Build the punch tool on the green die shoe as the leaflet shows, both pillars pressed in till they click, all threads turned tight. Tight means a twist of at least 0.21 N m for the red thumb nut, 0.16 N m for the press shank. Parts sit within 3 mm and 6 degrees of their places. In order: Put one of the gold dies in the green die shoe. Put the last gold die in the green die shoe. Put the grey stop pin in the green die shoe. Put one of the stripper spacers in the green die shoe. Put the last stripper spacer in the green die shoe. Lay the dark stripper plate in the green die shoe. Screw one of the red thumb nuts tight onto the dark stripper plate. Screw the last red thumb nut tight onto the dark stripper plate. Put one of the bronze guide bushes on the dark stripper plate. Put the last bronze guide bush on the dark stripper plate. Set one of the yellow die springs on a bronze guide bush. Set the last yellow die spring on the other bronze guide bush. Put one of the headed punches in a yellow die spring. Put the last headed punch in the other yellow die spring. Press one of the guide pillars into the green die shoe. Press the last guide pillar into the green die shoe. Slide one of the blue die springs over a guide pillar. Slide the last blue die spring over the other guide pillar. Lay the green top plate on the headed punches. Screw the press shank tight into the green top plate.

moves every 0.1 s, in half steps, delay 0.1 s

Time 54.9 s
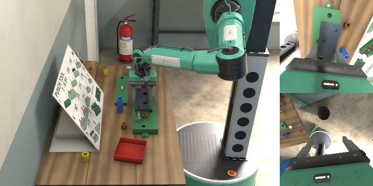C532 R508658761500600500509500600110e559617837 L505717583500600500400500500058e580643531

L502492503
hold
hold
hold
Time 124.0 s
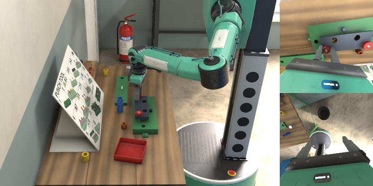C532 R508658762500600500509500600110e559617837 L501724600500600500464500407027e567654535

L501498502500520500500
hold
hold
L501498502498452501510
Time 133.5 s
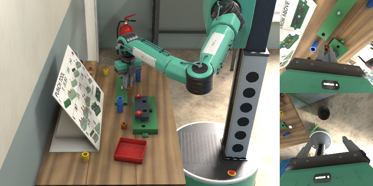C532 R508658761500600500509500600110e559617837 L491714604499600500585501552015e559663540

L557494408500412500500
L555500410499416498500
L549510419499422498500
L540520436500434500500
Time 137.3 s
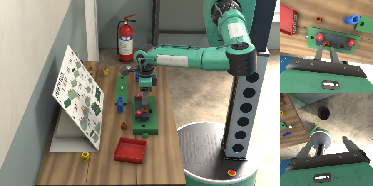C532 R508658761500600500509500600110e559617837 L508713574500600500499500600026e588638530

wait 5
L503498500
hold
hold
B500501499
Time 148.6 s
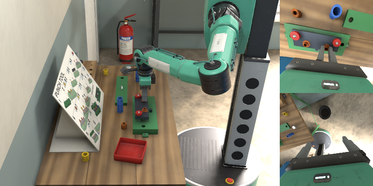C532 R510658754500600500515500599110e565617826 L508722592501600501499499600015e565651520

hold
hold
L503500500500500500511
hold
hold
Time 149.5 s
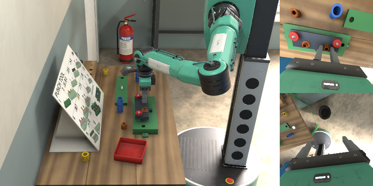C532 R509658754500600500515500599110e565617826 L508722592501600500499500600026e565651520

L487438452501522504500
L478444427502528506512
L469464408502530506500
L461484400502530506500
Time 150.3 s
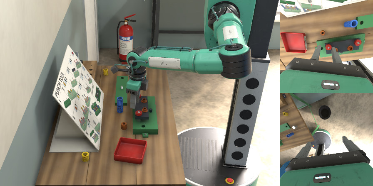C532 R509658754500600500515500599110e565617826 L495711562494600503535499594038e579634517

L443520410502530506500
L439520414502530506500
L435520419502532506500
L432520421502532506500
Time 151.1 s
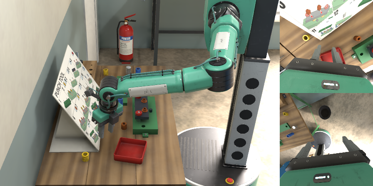C532 R510658753500600500515500599110e565617826 L468720525490599512572499569038e566649520

L431522447504526505500
L445522463501522504500
L470522483500514503500
L489514496498508501500
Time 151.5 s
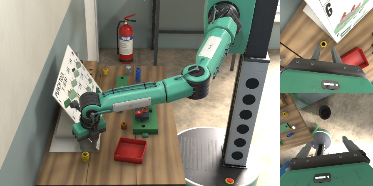C532 R509658753500600500515500599110e565617826 L453725513490598517584499554038e549660528

L497504500
hold
hold
hold
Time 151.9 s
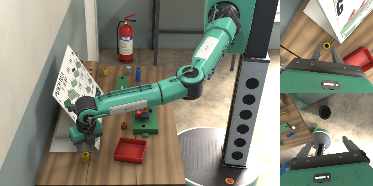C532 R510658754500600500515500599110e565617826 L452728512490598517586500551038e546662530

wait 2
L504496502
hold
L504496502
L502496503
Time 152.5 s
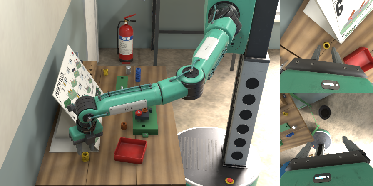C532 R510658754500600500515500599110e565617826 L452728512490598517586500551038e546662530

hold
L502498503
L502512503
L502528506
L500534507
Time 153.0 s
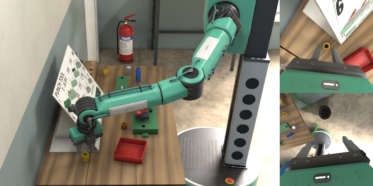C532 R510658754500600500515500599110e565617826 L452729513490598517586500551038e546662530

L500528507
L499514506
hold
hold
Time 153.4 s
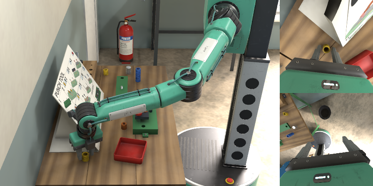C532 R509658753500600500515500599110e565617826 L451735514490598517586500551038e545665531

L504496502500500500462
hold
hold
hold
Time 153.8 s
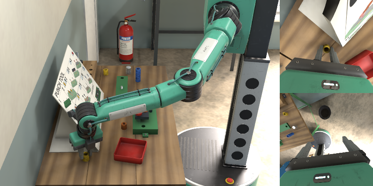C532 R509658753500600500515500599110e565617826 L451735514490598517586500551024e545665531

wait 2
L507478500500494500500
L517460500500488500500
L545448507500478500500
L573448518500472500500
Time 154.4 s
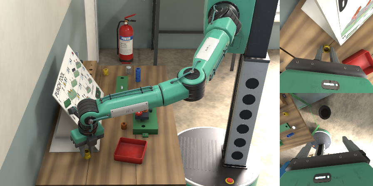C532 R509658753500600500515500599110e565617826 L453730514489598516583500556024e548663529

L587452537501468502500
L586464556501466502500
L581474572502466499500
L574476580502466499500
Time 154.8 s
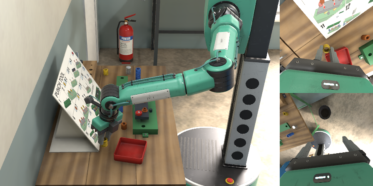C532 R510658753500600500515500599110e565617826 L471722522485598512567501574024e568647519

L571478582502466499500
L569476583502466499500
L566476586503466500500e537454500
L564476587501466502500
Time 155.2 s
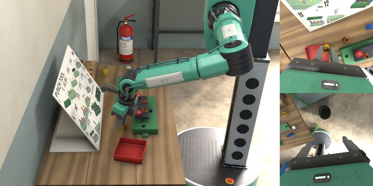C532 R509658754500600500515500599110e565617826 L485717539482598509546500589024e580631517

L561476589500466500500
L558476589502466499500
L557478590502466499500
L555482588500468500500
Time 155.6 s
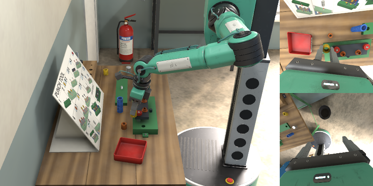C532 R509658754500600500515500599110e565617826 L497713558480598504523500597024e586623518

L552494581500470500500
L542508566500474500500
L527518543502480499500
L511520519502488499500
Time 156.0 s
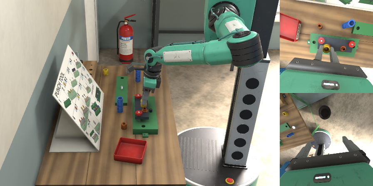C532 R510658754500600500515500599110e565617826 L507713573480598500502501600024e585623518

L505512506
hold
L503498500
hold
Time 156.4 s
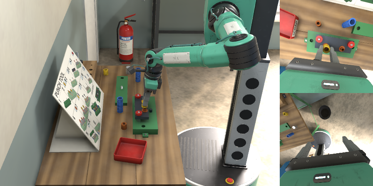C532 R509658754500600500515500599110e565617826 L507715575480598500499500600024e584626518

hold
hold
L502500499
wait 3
L502504499
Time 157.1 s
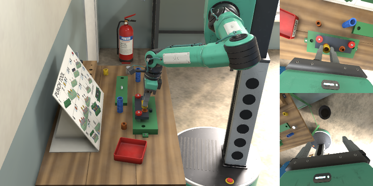C532 R510658754500600500515500599110e565617826 L507715574480598500499500600024e583626518

L502510499
L503512500
L501510502
L501510502
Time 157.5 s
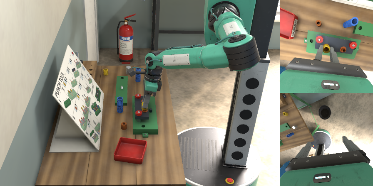C532 R509658754500600500515500599110e565617826 L508718574481598500499500600024e583626518

L501512502
L503508500
hold
hold
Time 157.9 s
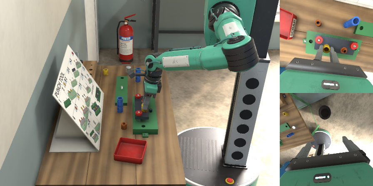C532 R510658754500600500515500599110e565617826 L507719574480598500499500600024e582627518

L503502500500500500512
hold
hold
hold
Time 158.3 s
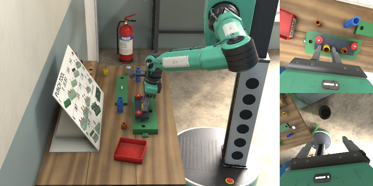C532 R509658754500600500515500599110e565617826 L507720574480598500499500600036e582628518

L504488502
L502470503
L495450514499500498500
L485434536500500497500
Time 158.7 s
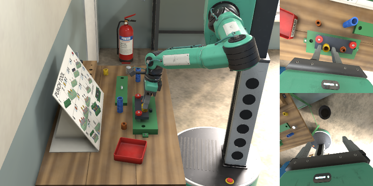C532 R510658754500600500515500599110e565617826 L507716575480598500499500600036e583626518

L474438562501500494506
L465460581
L458484591499500496500
L457498597499500496500e384636538
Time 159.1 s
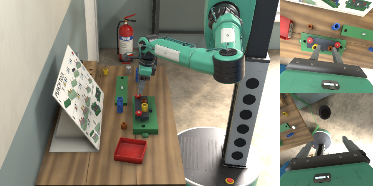C532 R510658754500600500515500599110e565617826 L501706588483599500499500600042e574639518

L457506597499500496500
L459510595499500496500
L460518597501500494500
L460520594
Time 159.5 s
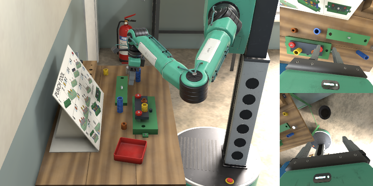C532 R509658754500600500515500599110e565617826 L491707609487599500498500600042e550665529

L460522594500500497500
L457522594499500496500
L459522593499500496500e424536586
L460522594502500496500e428510578
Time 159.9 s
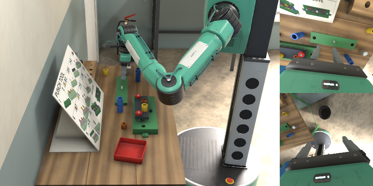C532 R510658754500600500515500599110e565617826 L482712629491600499498500600042e531679546

L459522593502500496500e434504579
L458522591500500497500e441512586
L459522593500500497500
L461522591502500496500
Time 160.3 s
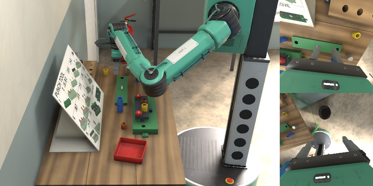C532 R510658754500600500515500599110e565617826 L473717649494600499499501600042e517682564

L458522591502500496500
L458522591500500497500
L461522586500500497500
L467522577500500497500
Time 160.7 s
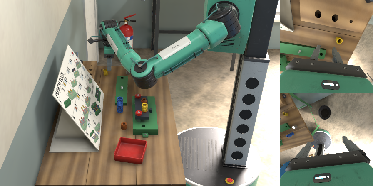C532 R510658754500600500515500599110e565617826 L464723669498600499498501600042e508685584

L476524555
L487522530502500499500
L494516509
hold
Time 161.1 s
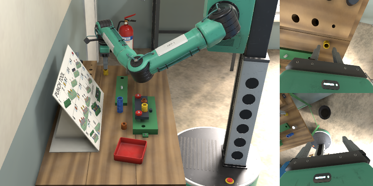C532 R510658754500600499515500599110e565617826 L459728679500600499498501600042e504686598

hold
hold
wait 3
L502498496
hold
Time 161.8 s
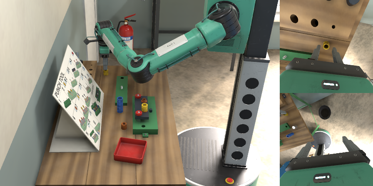C532 R510658754500600499515500599110e565617826 L459728679500600500498500600042e505686598

hold
hold
L502514499
L502528499
L503534498
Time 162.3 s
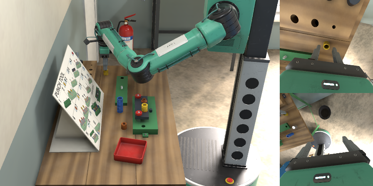C532 R510658754500600499515500599110e565617826 L459729679500600500498500600042e505687598

L502526499
L502514499
hold
hold
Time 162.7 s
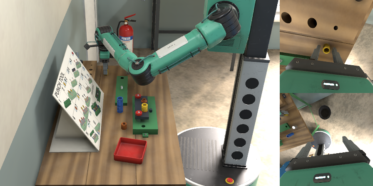C532 R510658754500600499515500599110e565617826 L459735679500600500498500600042e506689598

L502498499500500500460
L502498499500500500460
L502498499500500500464
hold
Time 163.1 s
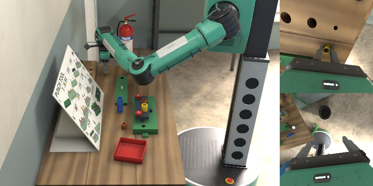C532 R510658754500600499515500599110e565617826 L459735679500600500498500600024e506689598

hold
hold
L506484491e496490491
L513468480
L529462451
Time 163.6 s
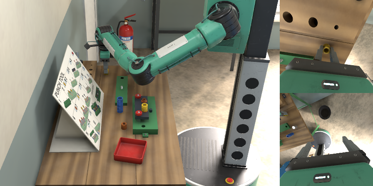C532 R509658754500600499515501599110e565617826 L460733678500600500499500600024e506688597

L544466425
L551472410
L551474408
L553476406
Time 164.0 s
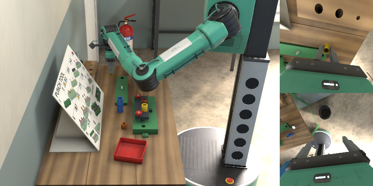C532 R510658754500600499515500599110e565617826 L468727663499600500498500600024e510687583

L554476408
L552478409e545478412
L552476409
L554476408
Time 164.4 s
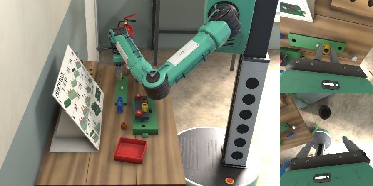C532 R510658754500600499515501599110e565617826 L478722646499600500498500600024e519684563

L554476408
L553476406
L552476409
L552476409
